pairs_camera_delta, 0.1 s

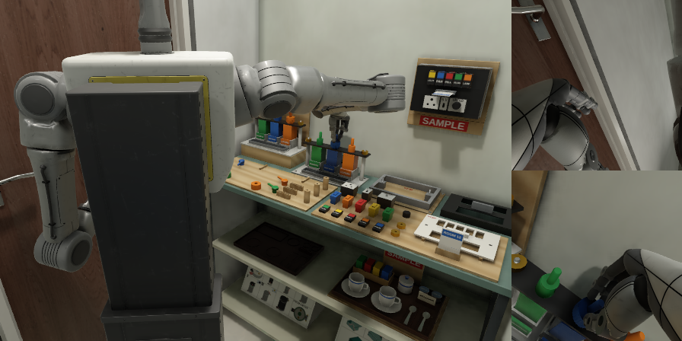R 340 -137 1467, 1 92 39, 58 -32 75, 15, tips 16 33 134, 25 68 135, 6 61 132, -11 46 62. L -528 -182 874, -32 -71 -63, 93 -35 -8, 104, tips 9 10 133, 25 -112 135, 6 -113 135, -11 -113 131. Base. Camera 612, 0 -92 -39

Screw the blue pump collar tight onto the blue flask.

R: position x=-1 y=-9 z=-5 rotation rx=-0.1 ry=+0.2 rz=+0.3 grip=+12 thumb thumb_x=-1 thumb_y=-7 thumb_z=+0 index index_x=+0 index_y=+8 index_z=+0 middle middle_x=+1 middle_y=+15 middle_z=+3 ring ring_x=+0 ring_y=-1 ring_z=+6 | L: position x=+0 y=+0 z=+2 | base forward=+0 left=+0 turn_left=+0.0
